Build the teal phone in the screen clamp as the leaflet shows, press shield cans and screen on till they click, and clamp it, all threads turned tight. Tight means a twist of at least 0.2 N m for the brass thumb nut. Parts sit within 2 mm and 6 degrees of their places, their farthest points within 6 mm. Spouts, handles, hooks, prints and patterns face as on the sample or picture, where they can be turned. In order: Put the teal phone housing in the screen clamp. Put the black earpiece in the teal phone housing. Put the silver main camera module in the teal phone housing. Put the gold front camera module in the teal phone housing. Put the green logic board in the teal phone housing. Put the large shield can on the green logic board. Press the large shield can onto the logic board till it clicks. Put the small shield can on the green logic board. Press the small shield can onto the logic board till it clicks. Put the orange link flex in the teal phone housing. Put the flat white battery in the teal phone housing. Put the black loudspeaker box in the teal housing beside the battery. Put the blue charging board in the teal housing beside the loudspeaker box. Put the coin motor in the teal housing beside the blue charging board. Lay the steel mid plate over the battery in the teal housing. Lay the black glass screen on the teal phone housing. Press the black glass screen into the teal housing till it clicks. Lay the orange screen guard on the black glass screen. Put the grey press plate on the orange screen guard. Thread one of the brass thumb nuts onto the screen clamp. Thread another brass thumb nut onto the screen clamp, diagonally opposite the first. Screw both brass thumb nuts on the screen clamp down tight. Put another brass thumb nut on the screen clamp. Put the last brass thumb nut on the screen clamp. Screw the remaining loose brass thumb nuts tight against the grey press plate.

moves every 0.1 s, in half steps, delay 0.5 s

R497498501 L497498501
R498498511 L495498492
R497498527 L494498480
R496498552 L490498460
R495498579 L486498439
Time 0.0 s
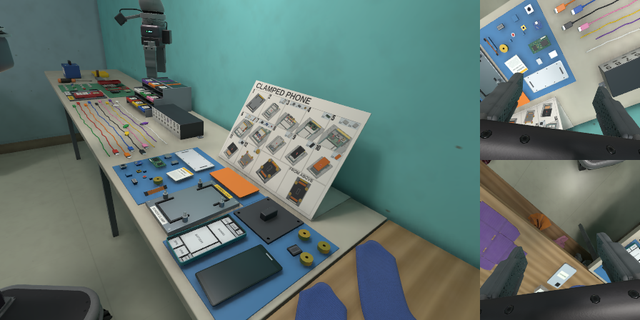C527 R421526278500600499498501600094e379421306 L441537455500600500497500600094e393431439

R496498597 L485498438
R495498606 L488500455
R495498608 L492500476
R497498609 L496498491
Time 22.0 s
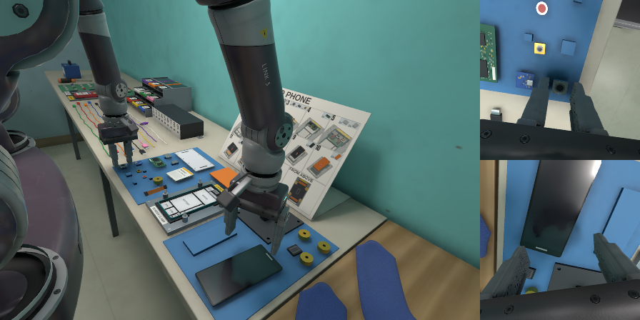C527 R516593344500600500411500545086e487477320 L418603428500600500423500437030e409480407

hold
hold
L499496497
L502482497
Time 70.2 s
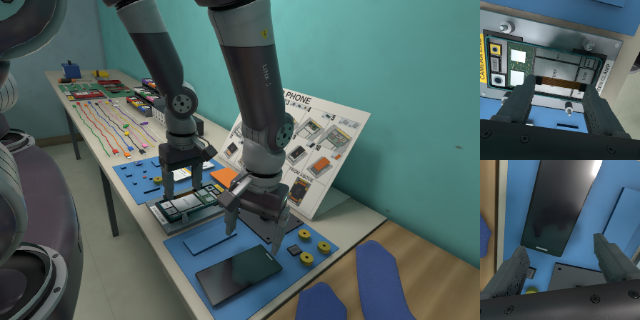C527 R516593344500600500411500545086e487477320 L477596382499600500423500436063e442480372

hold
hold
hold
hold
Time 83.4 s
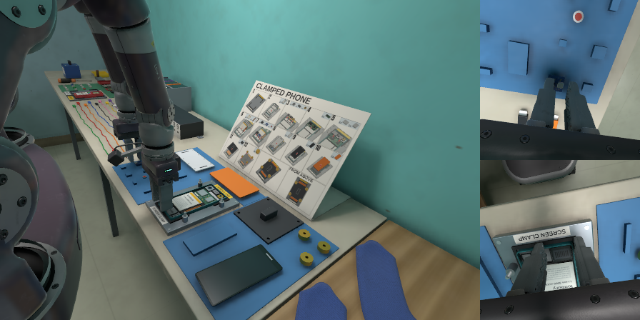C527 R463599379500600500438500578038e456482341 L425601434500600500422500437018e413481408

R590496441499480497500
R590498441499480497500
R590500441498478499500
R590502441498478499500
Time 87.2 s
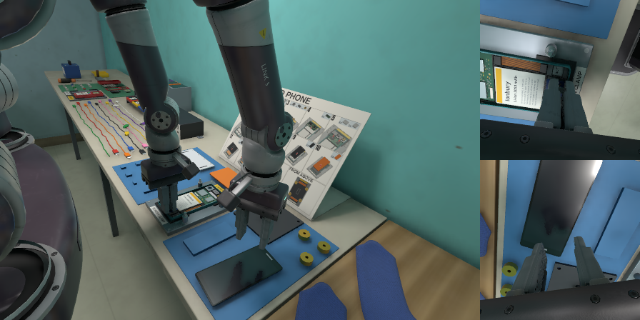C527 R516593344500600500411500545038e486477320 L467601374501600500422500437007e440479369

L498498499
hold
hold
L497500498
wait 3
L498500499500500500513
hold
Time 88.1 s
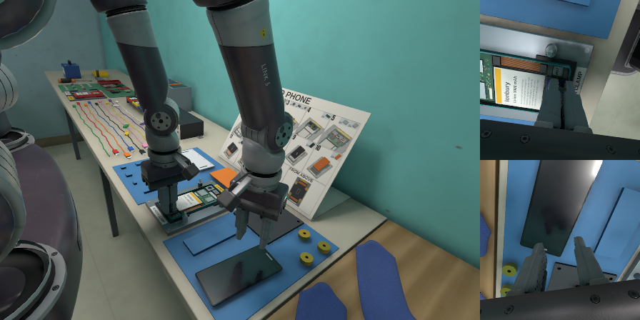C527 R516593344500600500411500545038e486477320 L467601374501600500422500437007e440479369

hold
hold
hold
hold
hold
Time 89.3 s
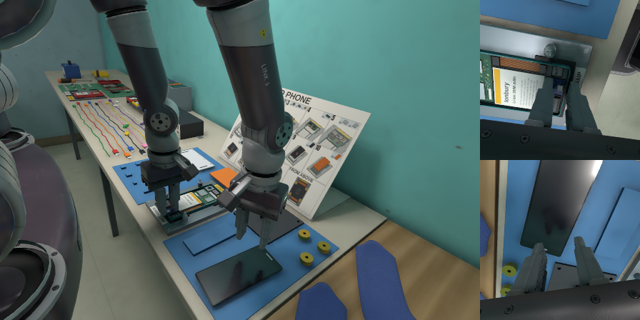C527 R516593344500600500411500545038e486477320 L467601374500600500422500437020e440479369

L438496586502484501500
L440502587502482501500
L440508583501482503500
L445514576501484503500
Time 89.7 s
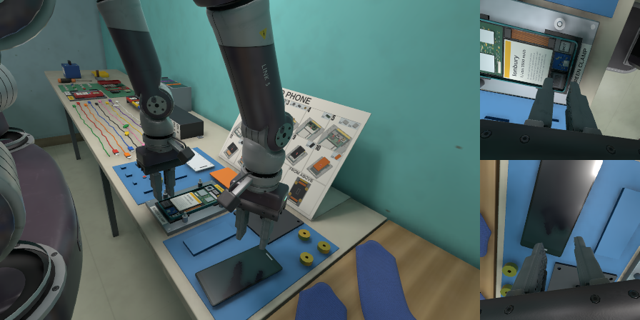C527 R516593344500600500411500545038e486477320 L460594385501600500427501432020e431473376

L456522562502488501500
L467528545502492501500
L480530528
L489530514503498499500
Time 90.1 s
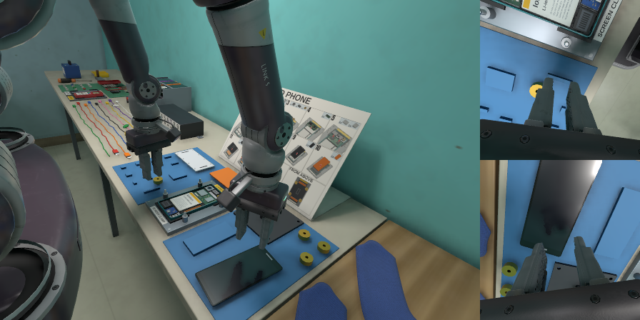C527 R516593344500600500411500545038e486477320 L448594403501600500436500423020e424473388

L495520504503498499500
hold
L498498499
hold
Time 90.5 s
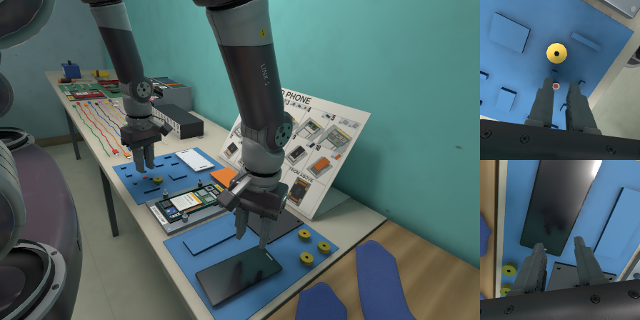C527 R516593344500600500411500545038e486477320 L439599416500600499442499418020e422477397

hold
hold
L501504498
L499512497
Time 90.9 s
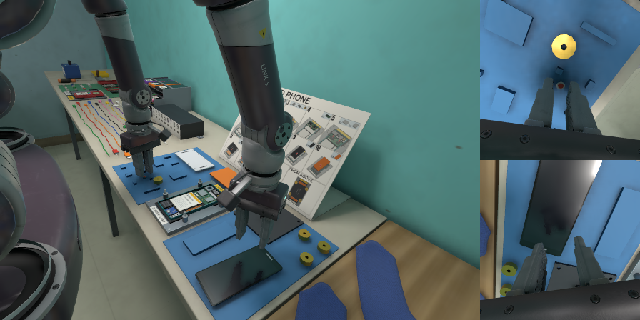C527 R516593344500600500411500545038e486477320 L438602417501600500443500418020e423479399

L498514499
L498512499
hold
hold
hold
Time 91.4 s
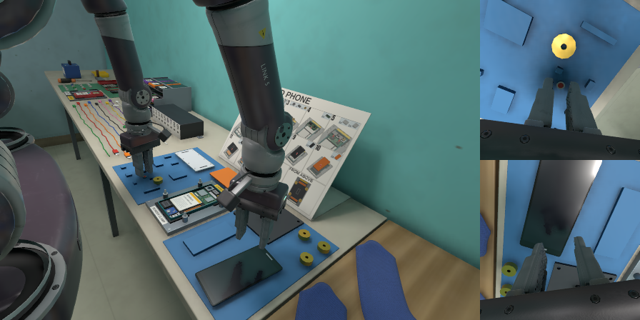C527 R516593344500600500411500545038e486477320 L438603417501600500443501418020e423480399

L498500499500500500488
hold
hold
hold
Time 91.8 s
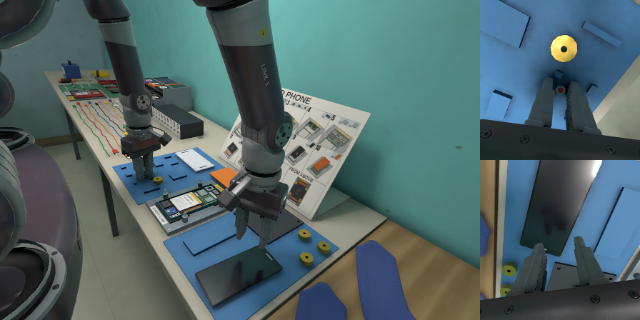C527 R516593344500600500411500545038e486477320 L438606417501600500443500418020e424482400

L499490497
L502474494
L515458476500504500500
L535448451500508500500
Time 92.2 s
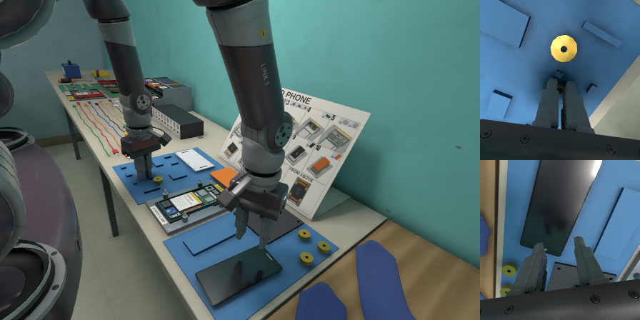C527 R516593344500600500411500545038e486477320 L438606417501600500443500418011e424482400

L551452431500512500500
L560470417500516500500
L563486412500516500500
L567496410498516499500
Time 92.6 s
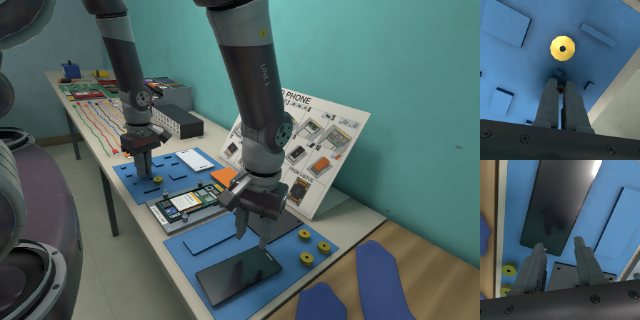C527 R516593344500600500411500545038e486477320 L440601415501600500442500419011e423478396

L567498410497516501500
L565498409497516501500
L562506414498516499500
L553516424497514498500
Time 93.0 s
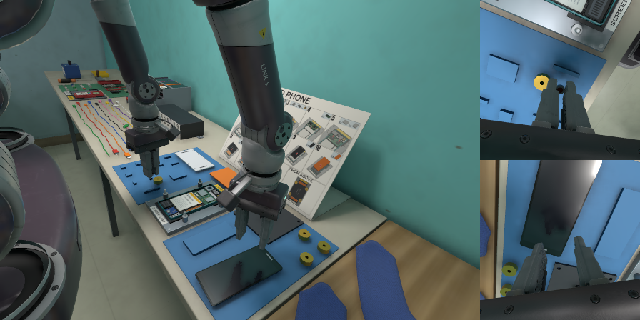C527 R516593344500600500411500545038e486477320 L452594398500600501434501425011e428473382

L539524446497510498500
L521532471
L507528488
L500512496
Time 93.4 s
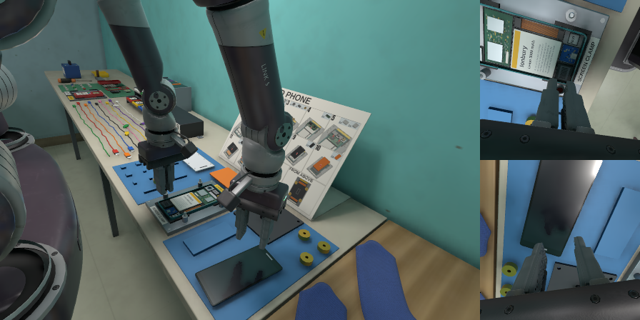C527 R516593344500600500411500545038e486477320 L465594381499600501426500432011e434474373

hold
hold
L498500499
hold
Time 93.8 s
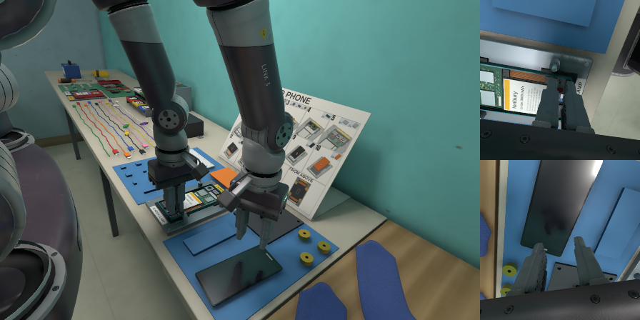C527 R516593344500600500411500545038e486477320 L472600372500600500423500437011e442480367

hold
L497500501
L497502501
L498502499
hold
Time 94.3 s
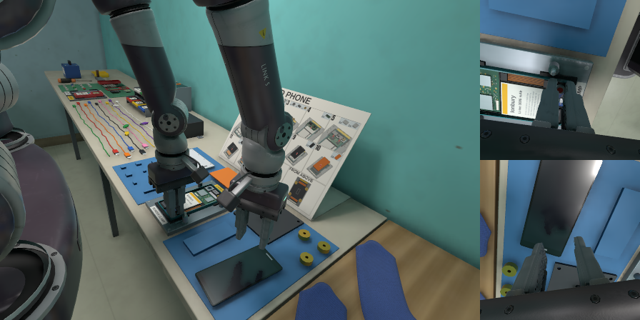C527 R516593344500600500411500545038e486477320 L472601371500600500423500437011e442480367

hold
hold
hold
L496498500
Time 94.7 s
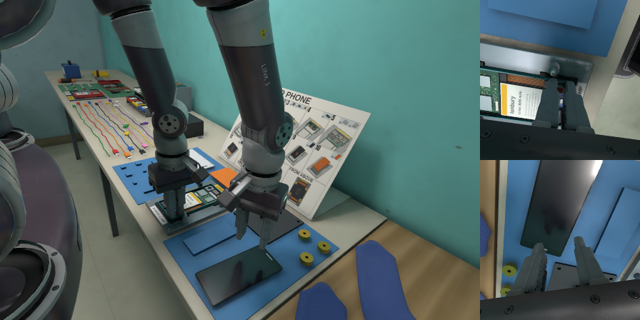C527 R516593344500600500411500545038e486477320 L472601371500600500423500437011e442481367

hold
L498500499
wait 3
L497500501500500500513
hold
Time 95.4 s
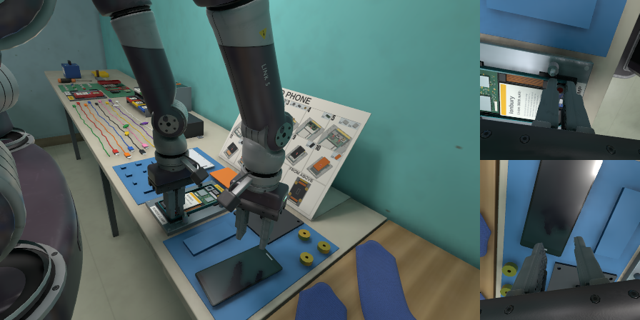C527 R516593344500600500411500545038e486477320 L472601371500600500423500437011e442481367

hold
hold
hold
hold
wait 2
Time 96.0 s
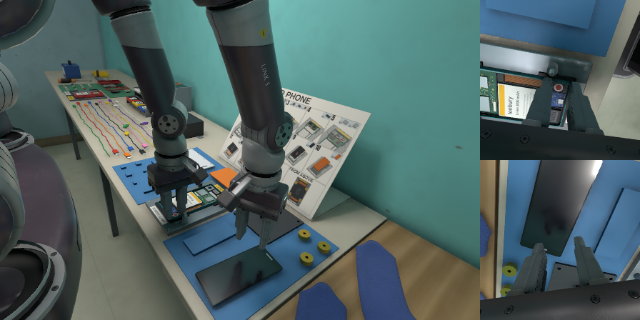C527 R516593344500600500411500545038e486477320 L472601371500600500423500437023e442481367

R497492493500512500540 L499486509
R494488487500526500540 L498474522
R490490475500548500538 L495472553
R486500465500564500500 L495474582501502498540
R487520468500558500500 L495482601500500500540
R492536479500540500500 L494492607502500501540
R495542490500522500500 L495498608502500501516
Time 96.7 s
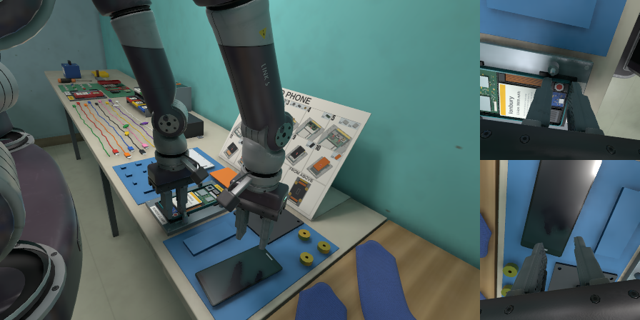C527 R516593343500600500412500548046e486477319 L472600372500600500423500437024e442480367

R496536495500510500500 L495498608
R497520498 L494498607
R498504499 L494498607
L493498609
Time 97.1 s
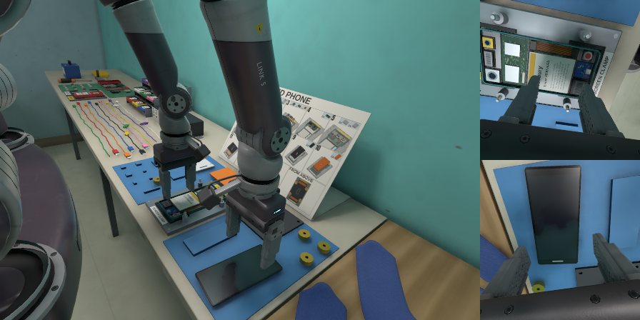C527 R513595337500600501440500580084e487477317 L471595391500600499423500437077e437478380

L493500609
R498498499 L495504606
L494506603
L495510587
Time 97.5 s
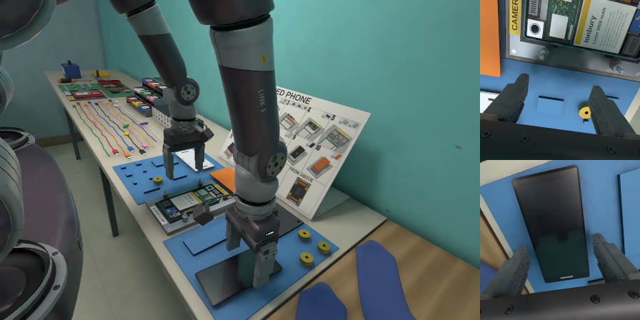C527 R513601336500600501446500584084e489481318 L470595414500600499422499437080e435482393

L496516566
L499522542
L498526525
L499516509
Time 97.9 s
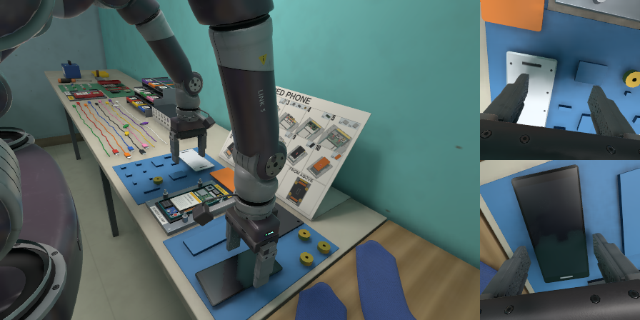C527 R513601336500600501446500584084e489480318 L468595437500600499422499437080e434489405

L499504502
hold
hold
hold
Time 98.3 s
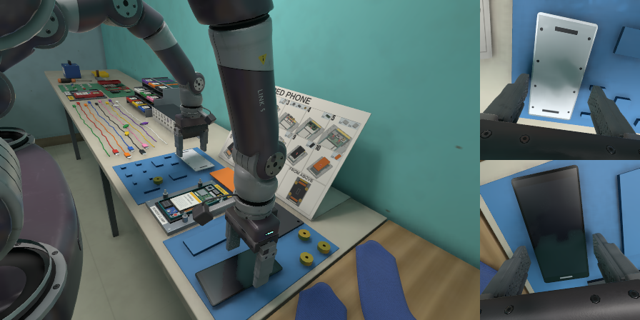C527 R513601336500600501446500584084e489480318 L468599450500600499422499437080e434495411

L501504498
L501510498
L498514499
L498512499
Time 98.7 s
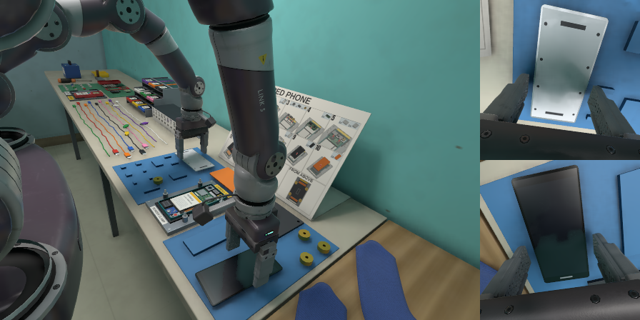C527 R513601336500600501446500584084e489480318 L468601451500600500422500437080e434497412

L498506499
L499500497501500498489
hold
hold
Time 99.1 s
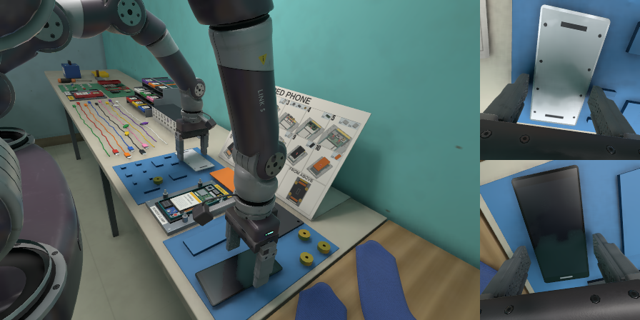C527 R513601336500600501446500584084e489480318 L468603451500600500422500437080e435498412

hold
L498496499
L500482496500504500500
L501466487500510500500
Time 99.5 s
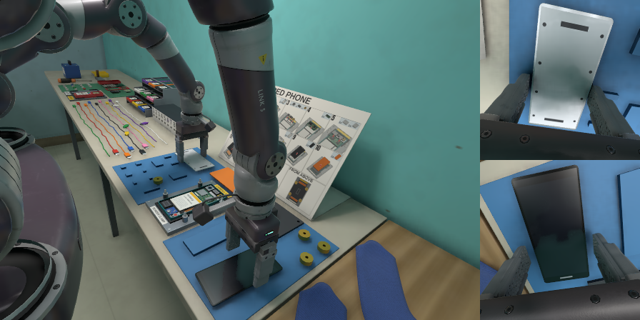C527 R513601336500600501446500584084e489480318 L468605451500600500422501437073e435499412

L507456462500526500500
L512456439500542500500
L515470424499554502500
L516484418499558502500
L517494416499560502500
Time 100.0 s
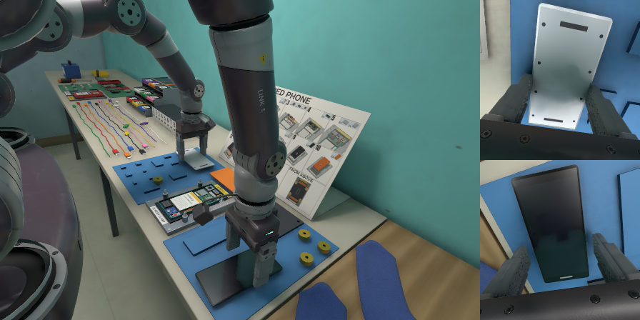C527 R513601336500600500446500584084e489480318 L468601450501600500420501440073e434496411

L519498415500562500500
L519500415498562499500
L516500415497562501500
L517498416499560502500
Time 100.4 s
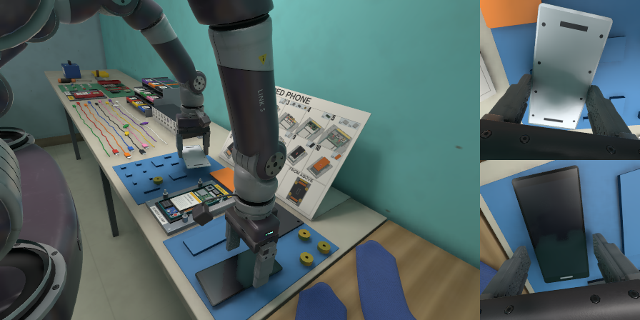C527 R513601336500600501446500584084e489480318 L471595437500600501405501467073e435489404

L517498414500560500500
L516500415498562499500
L517500416497560501500
L515508424497554501500
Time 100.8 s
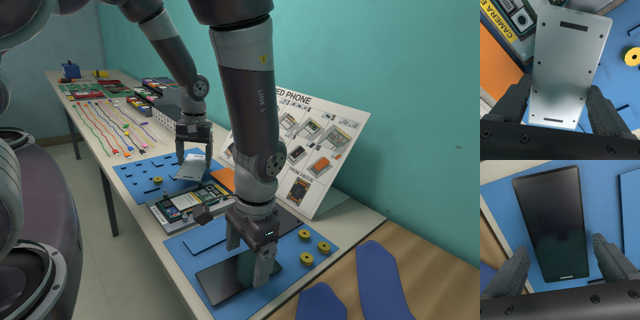C527 R513601336500600501446500584084e489480318 L476595417500600501402500518073e438484392

L513516435498548499500
L508524458500532500500
L504528479500516500500
L500518493
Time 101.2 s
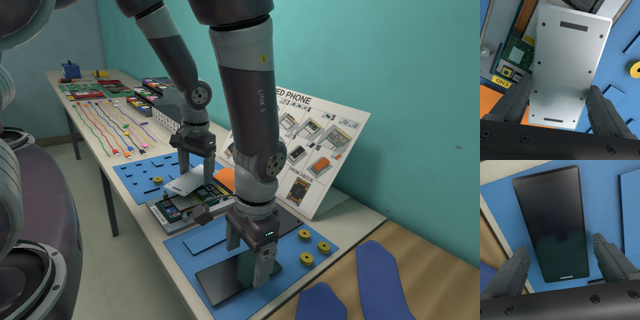C527 R513601336500600501446500584084e489480318 L479595401500600501416500555073e440482384

hold
hold
hold
hold
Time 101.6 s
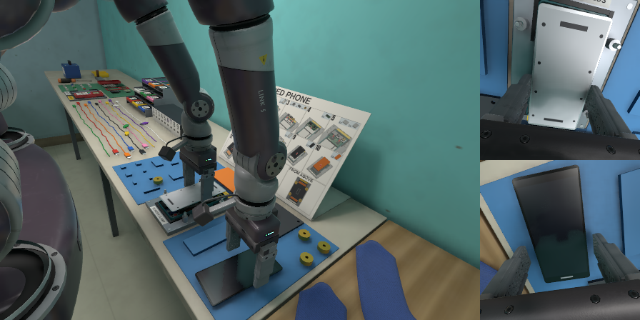C527 R513601336500600501446500584084e489480318 L482600389500600501437499577073e445485377

L498502499
L497504501
hold
hold
hold
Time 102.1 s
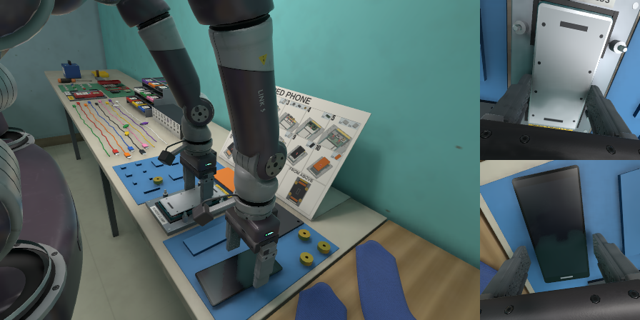C527 R513601336500600501446500584084e489480318 L482601389500600500437500578073e445485377

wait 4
L496498500
hold
hold
L498500499
hold
hold
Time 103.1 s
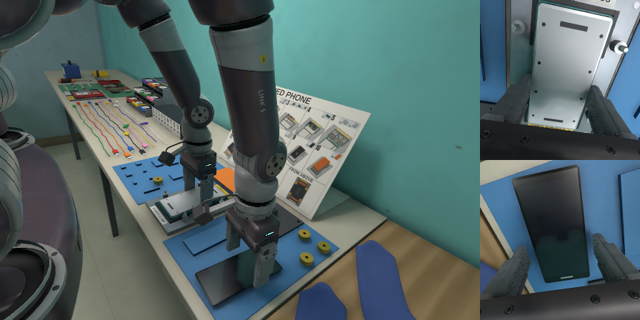C527 R513601336500600501446500584084e489480318 L482601389500600500437500578073e445485377

hold
hold
L498498499
hold
L500500500
hold
hold
L498500499
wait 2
L498500499500500500510
L498500499500500500507
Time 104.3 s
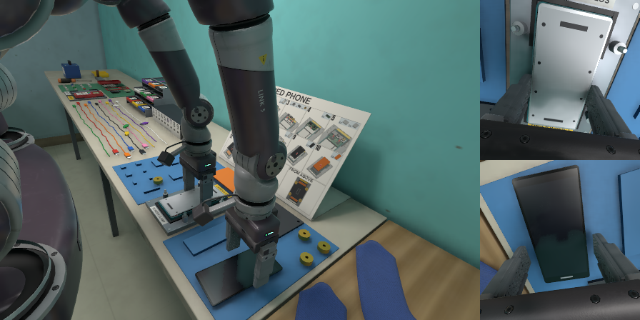C527 R513601336500600501446500584084e489480318 L482601389500600500437500578073e445485377

hold
hold
hold
hold
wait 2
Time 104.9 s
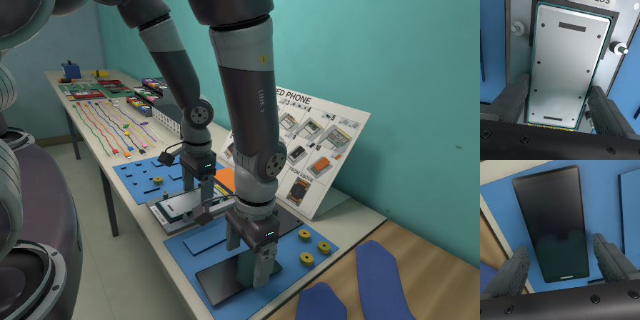C527 R513601336500600501446500584084e489480318 L482601389500600500437500578080e445485377

R498504499 L496482502
R498512499 L492464509500502500500
R498514499 L475450529500508500500
R498512499 L453446551500516500500
L440460569500522500500
R496500500498500499485 L434478579500524500500
L431490582502524501500
R498500499 L429496583502524501500
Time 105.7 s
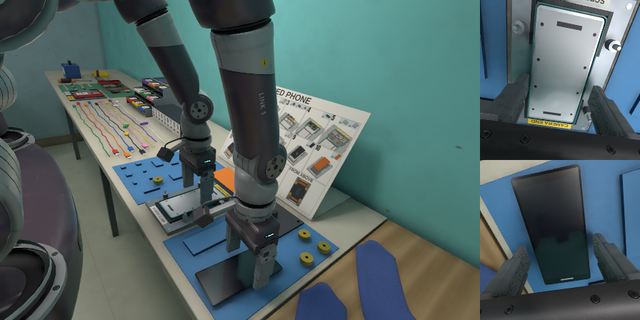C527 R513602336500600501446500584084e490481319 L482598390500600500437500578080e443483377

L429500583502524501500
L431504579501524503500
L439506570501522503500
R498496499 L448510559502518501500
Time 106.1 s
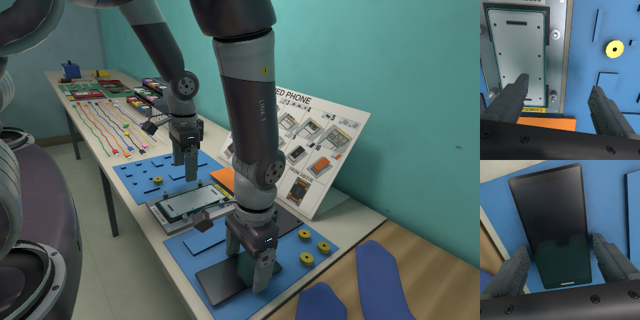C527 R513604336500600500446500584073e491483320 L468589406501600500451501587080e431475386

R497484501 L464514541502512501500
R495468508 L477516526502508501500
R482452529500498500500 L487512513
R466444554500496500500
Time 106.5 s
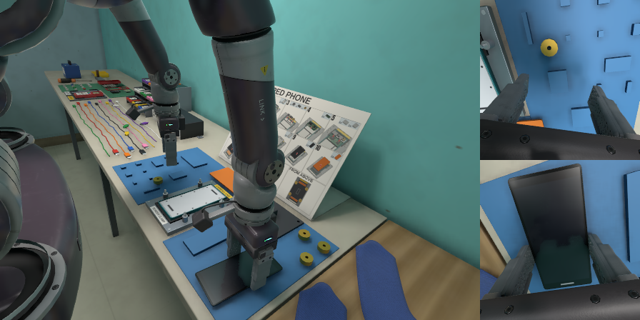C527 R513604336500600500446500584073e491483320 L454590423501600499468501595080e424476396

R454458573502496501500
R446476584502496501500 L498498499
R445490591502494501500
R445496591502494501500
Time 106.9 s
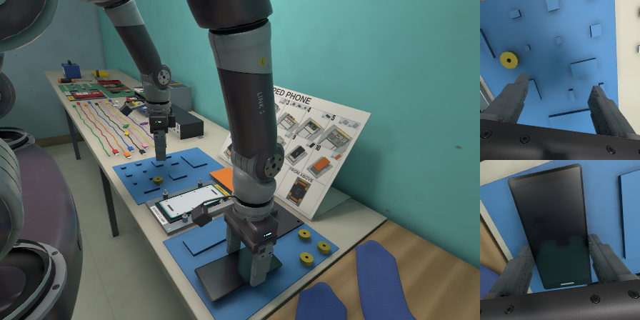C527 R512601337501600500446500584073e489480319 L447592431500600499475501597080e422478400

R445498591502494501500
R443500590502494501500
R444506588
R450512582502496501500
